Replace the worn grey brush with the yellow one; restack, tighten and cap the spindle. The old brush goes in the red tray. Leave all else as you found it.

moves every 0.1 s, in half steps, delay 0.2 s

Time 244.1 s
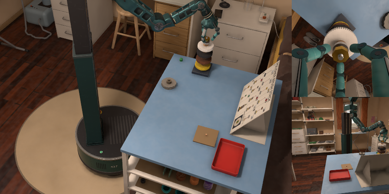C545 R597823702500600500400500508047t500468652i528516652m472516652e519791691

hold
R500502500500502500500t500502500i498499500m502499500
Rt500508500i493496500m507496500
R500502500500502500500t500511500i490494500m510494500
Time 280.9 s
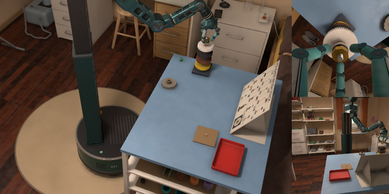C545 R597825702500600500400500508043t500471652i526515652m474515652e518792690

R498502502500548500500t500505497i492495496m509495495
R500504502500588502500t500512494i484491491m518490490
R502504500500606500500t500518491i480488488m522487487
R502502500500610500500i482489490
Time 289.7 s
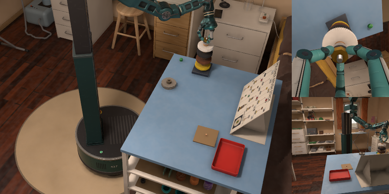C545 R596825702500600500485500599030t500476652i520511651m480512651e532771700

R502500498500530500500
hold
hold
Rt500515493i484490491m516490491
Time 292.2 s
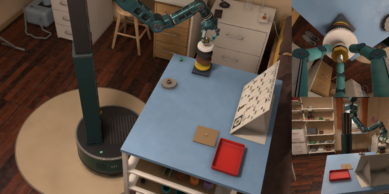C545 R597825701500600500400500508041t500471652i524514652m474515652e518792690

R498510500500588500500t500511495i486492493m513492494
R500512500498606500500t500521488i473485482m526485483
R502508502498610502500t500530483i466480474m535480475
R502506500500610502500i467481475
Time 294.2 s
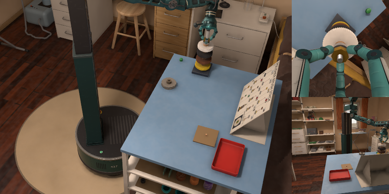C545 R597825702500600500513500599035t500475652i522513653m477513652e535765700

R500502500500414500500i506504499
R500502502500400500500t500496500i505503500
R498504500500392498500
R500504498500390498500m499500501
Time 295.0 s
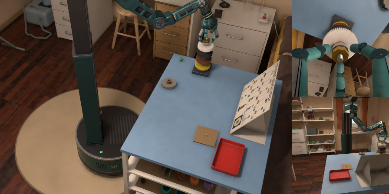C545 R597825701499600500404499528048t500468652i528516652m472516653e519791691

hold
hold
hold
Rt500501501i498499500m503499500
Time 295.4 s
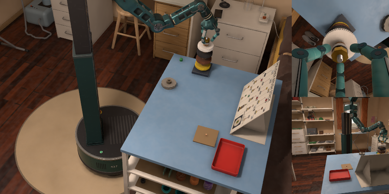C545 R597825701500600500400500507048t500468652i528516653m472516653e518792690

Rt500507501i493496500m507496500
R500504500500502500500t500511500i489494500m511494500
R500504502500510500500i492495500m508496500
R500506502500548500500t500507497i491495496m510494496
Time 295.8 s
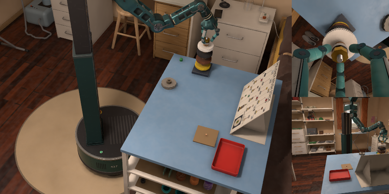C545 R597825701500600500400500508036t500474653i523513653m477513653e518792690

R500508500500588502500t500516492i480488488m522487487
R502508500500606502500t500521489i476486484m526485483
R502506500500610500500t500520490i478487486
R502506498498612500500m524486485
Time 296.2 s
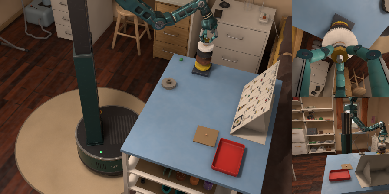C545 R596826702499600500419499559030t500476652i519511652m480512652e521788695

R502504498498608500500t500522489i475485484m527484482
R502504498500592500500t500525487i472484481m530482479
R502504496500574500500t500528485i469482478m533480476
R502504496500566502500
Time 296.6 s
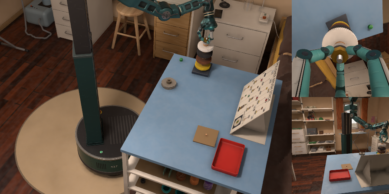C545 R596826702500600500476500597029t500476652i519511651m480512652e528778699

R502504496500550502500m533480476
R500504496502526500500i470482478m532480476
R500504496502508500500
hold
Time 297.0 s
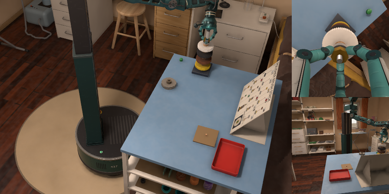C545 R597826702500600499517501599029t500476652i519511651m480512652e537761701

hold
hold
R500500496t500515493i483490491m518489490
R500498496502500500500t500499500i499500500m501500500
R500498496i501500500m499500500
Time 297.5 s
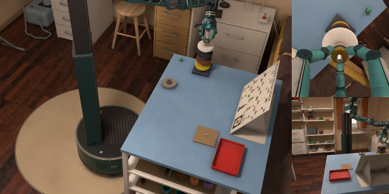C545 R597826702500600499517501598029t500476652i519511651m480512652e537760701

R500498496502494500500t500499500i501501500m499501500
R502500498502468500500t500498499i501501499m499500499
R502502500500442500500t500497500i501501499m499500499
R500502500500430500500t500495501i505503500m495503500
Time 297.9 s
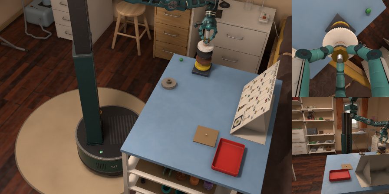C545 R596825702500600500513500599035t500475652i522513652m477513653e535766700

R500502500502414500500t500495501i506504500
R500504500502398500500i505503501
R500504500500392498500
R500502498500390498500
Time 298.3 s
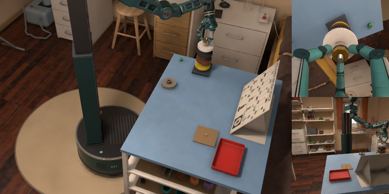C545 R597825702499600501465499593043t500470652i526515652m474515652e528778699

R500502498500390500500
R500504500500396500500
R500504498500432498500
R500502498500474498500
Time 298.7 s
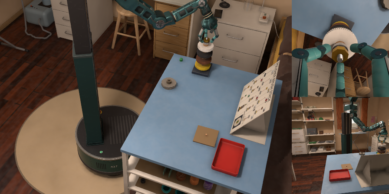C545 R596825702499600500404499528048t500468652i528516652m472516652e519791692

hold
hold
hold
hold
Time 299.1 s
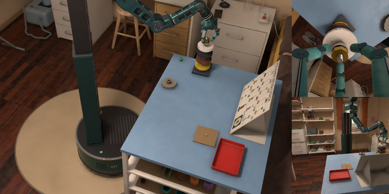C545 R597825701500600500400500508048t500468652i528516652m472516652e518792690

Rt500505500i496498500m504498500
Rt500510500i491495500m509495500
R502504500500502500500t500512500i490494500m510494500
R502504500500510500500t500503500i498499500m502499500
R500506500500548502500t500507496i490494495m511494495
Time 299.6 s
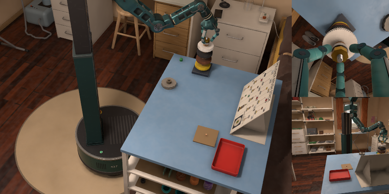C545 R596825701500600500400500508040t500472652i525515653m475514652e518792690

R498510500500588502500t500517490i478487486m524486485
R500508500500606500500t500521489i476486485m526485484
R498506500498610500500t500521490i476486485
R500504502500612500500t500522489i473484483m528484482
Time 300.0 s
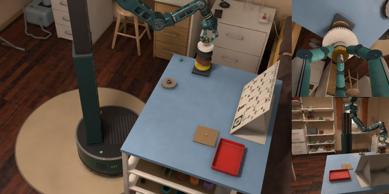C545 R597826702500600501409499541031t500476652i520512651m480512652e520790693

R502504502500608500500t500524487i471483480m532481478
R502504502498592500500t500525486i470483479m534480476
R504502504498574502500t500524487
R502504500500494500500
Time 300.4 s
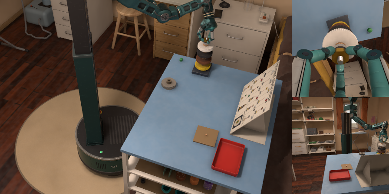C545 R596826701500600501467499594029t500479651i519511650m478513651e528778699

Rt500527486i470483480m532482478
R498504494
hold
hold
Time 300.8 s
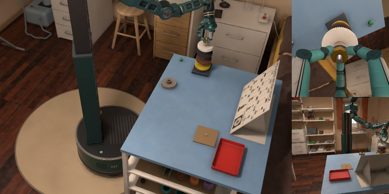C545 R596826702501600500478500598029t500476651i519511650m481511651e529776700

R502502498500500500500
hold
hold
hold
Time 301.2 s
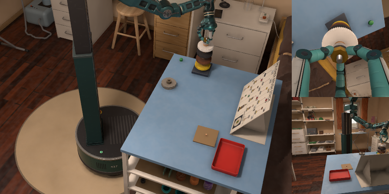C545 R596826702501600500479500598029t500476651i519511650m481511651e529775700

Rt500527486i472483482m529482480
R500504494t500513494i486491493m515491492
R500504492502498502500t500499500i499500500m501500500
Ri501500500m499500500
Rt500499500
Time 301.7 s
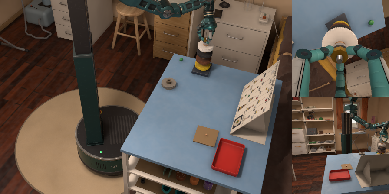C545 R596826702501600500479500598030t500475651i519511651m480511651e529776700

hold
R500502496500498500500
R500486496500494500500
R500466496500488500500t500501500
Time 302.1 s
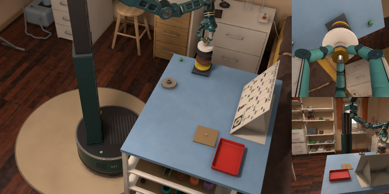C545 R596826702500600501479499598035t500474651i521512651m478513652e530775699

R500444496500482500500
R496434500500480500500m502499499
R486446510500478500500t500499500i502501500m498501500
R469466523500476502500t500498501i503502501m497502501
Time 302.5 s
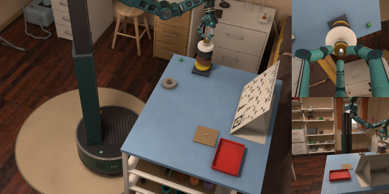C545 R596815701501600500468500595032t500475651i520512651m479512651e529776699

R451488539500476502500t500497501i504502502
R435504548500474500500m498501501
R426524552500470500500
R429544548500466502500m499501500
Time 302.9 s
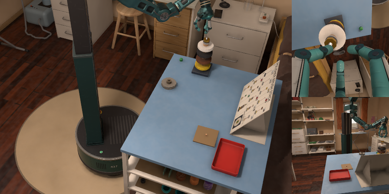C545 R588810707501600501453500588037t500473652i523513652m477513652e525781701

R443570538500466502500
R461588527500468502500
R471598519500470502500
R475602517500470500500
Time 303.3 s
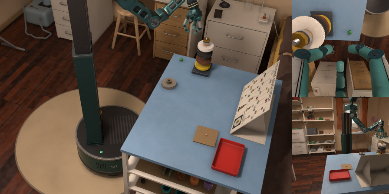C545 R573824717500600500431500572039t500472652i524514653m476514652e508797703

R475602517500470498500
R475600517500470498500
R475602517502470500500
R475602517502470500500
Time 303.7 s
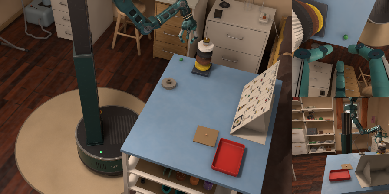C545 R568846721500600499416500554039t500472652i524514653m476514652e497805699

R480596515500476500500
R486586510500482498500
R492564506502490498500
R496540502
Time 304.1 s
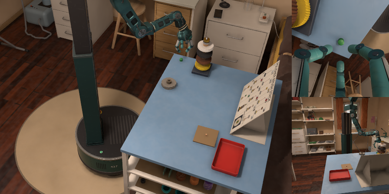C545 R564866724500600499407500538039t500472652i524514653m476514652e491808697

R502518500
hold
R502502500
hold
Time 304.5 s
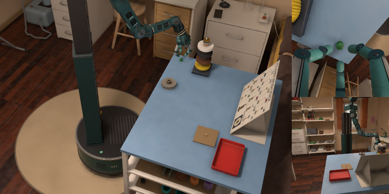C545 R563871724500600500407500536039t500472652i524514653m476514652e490808697

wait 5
R502516502
R502532504
R500546504
R500552502
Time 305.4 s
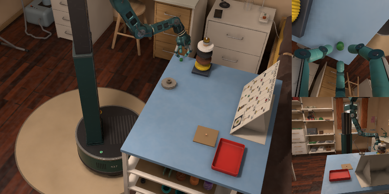C545 R563874724500600500407500536039t500472652i524514653m476514652e491808697

R500544502
R502530502
hold
R500506500
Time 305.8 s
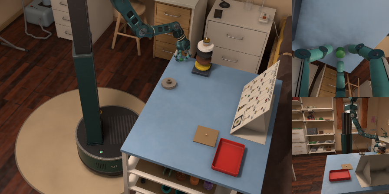C545 R563882725500600500407500536039t500472652i524514653m476514652e493807698

hold
hold
Rt500503500i497499500m502499500
Rt500508500i493496500m507496500
Rt500512500i489494500m510494500
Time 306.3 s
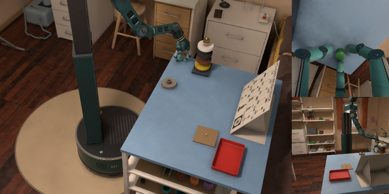C545 R563883725500600500407500536039t500472652i524514653m476514652e493807698

Rt500512500i489494500m510494500
Rt500503500i498499499m502499500
Rt500506497i491495495m508495496
Rt500514492i481489488m518490489
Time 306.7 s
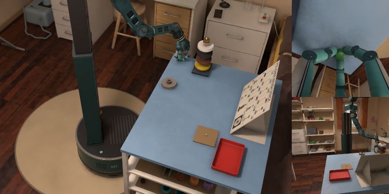C545 R563883725500600500407500536019t500483653i515509653m484509653e493807698

Rt500521488i474485482m526485482
Rt500519489m524486483
Ri476486483m524486484
hold
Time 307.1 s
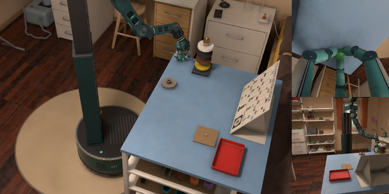C545 R563883725500600500407500536016t500484651i514508651m486508651e493807698

hold
R500482500
R502458500
R502434500
R504418498500502500500
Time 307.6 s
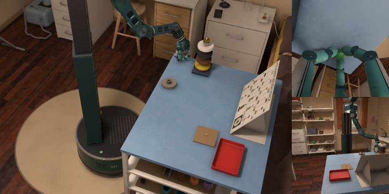C545 R563880725500600500407500536016t500484651i514508651m486508651e492808698

R508408494500506500500
R514402490498508502500
R518398489498510502500
R520396487500512502500
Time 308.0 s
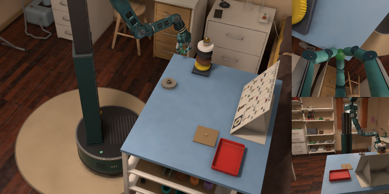C545 R565861724501600500408501539016t500484651i514508651m486508651e492808697

R522394487500512502500
R522396487500512500500
R522396485500512500500
R523398483498512502500
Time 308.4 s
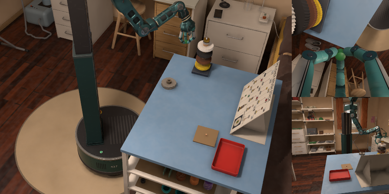C545 R569838721500600500412500547016t500484651i514508651m486508651e500803700

R535410477498514502500
R549426467500514500500
R561450458500512500500
R568470450500512502500
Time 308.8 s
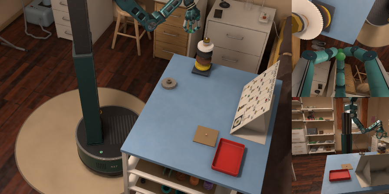C545 R574819717500600500416500554016t500484651i514508651m486508651e508797702

R570484450500510500500
R565492454500508498500
R551510464500508500500
R537526475500506500500
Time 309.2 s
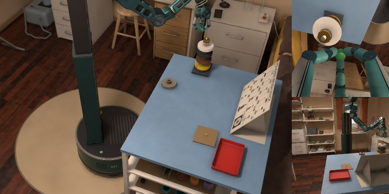C545 R590810706500600500421499562016t500484651i514508651m486508651e523785698

R518534489
R506532496
R500522500498500498500
hold
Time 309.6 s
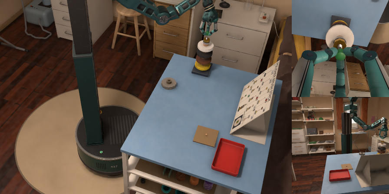C545 R597814702499600500424499565016t500484651i514508651m486508651e525783696

hold
hold
hold
R500506500
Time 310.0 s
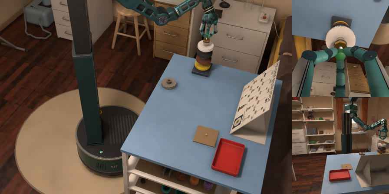C545 R597817702500600500424500565016t500484651i514508651m486508651e524784696

R500508500
R500508502
R500508502
R500510500
R500510498
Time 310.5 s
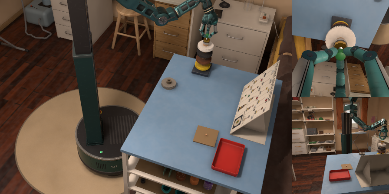C545 R597818702500600500424500565016t500484651i514508651m486508651e524785696

R500510500
hold
R500504500
Ri477486484
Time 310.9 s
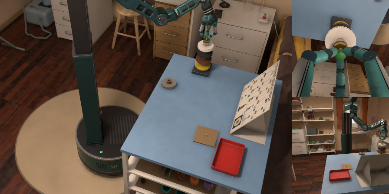C545 R597819702500600500424500565016t500484651i514508651m486508651e523785696

hold
hold
R500508500
R500512500
R500514500
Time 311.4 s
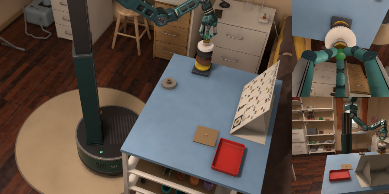C545 R597820702500600500424500564016t500485651i514508651m486508651e523785696

R500518500
R500520500
R500522500
R500522502
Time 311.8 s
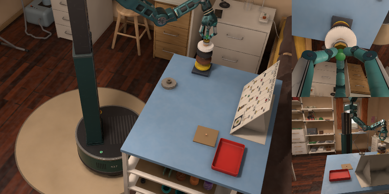C545 R597820702501600500424501564015t500485651i514508651m486508651e523786696

hold
R500516500
R500510500
R500506500
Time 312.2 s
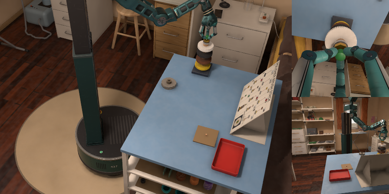C545 R597820702501600500424501565015t500484651i514508651m486508651e523786696

R500502500
R500498500
hold
R500498500
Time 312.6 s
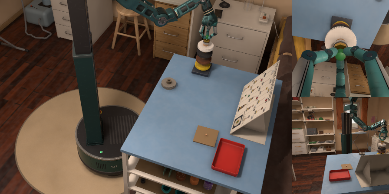C545 R597820702500600500424500565016t500484651i514508651m486508651e523785696

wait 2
Rt500510495i488492493m512493493
Rt500499500i499500500m501500500
Ri501500500m499500500
Rt500499500i501501500m499501500
Rt500499499i501501499m499501499
R500500500t500498499i502501499m498501499
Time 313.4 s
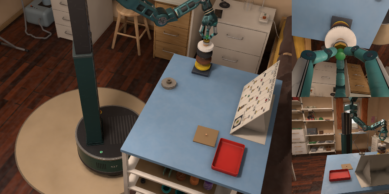C545 R597820702500600500424500565020t500482652i516509652m484509652e523785696

R500488500t500490500i509505500m492505500
R500472500t500485501i513507501m487507501
R500454500t500481501i516509501m484509501
R498444500t500484501i515508501m485508501
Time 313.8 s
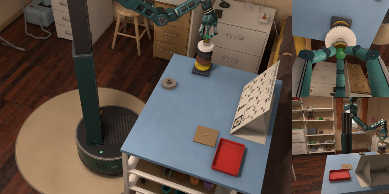C545 R597817702500600500424500565030t500476651i520512652m480512651e524784696

R500454500i510506500
R500474500t500495500
R500488500
Rt500499500
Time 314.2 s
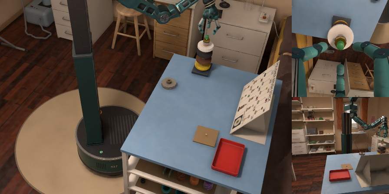C545 R597807702500600500424500565067t500458652i536521653m464521652e527781697

hold
hold
Rt500480500i493496502m487508501
hold
Rt500482500i487493497m487508500
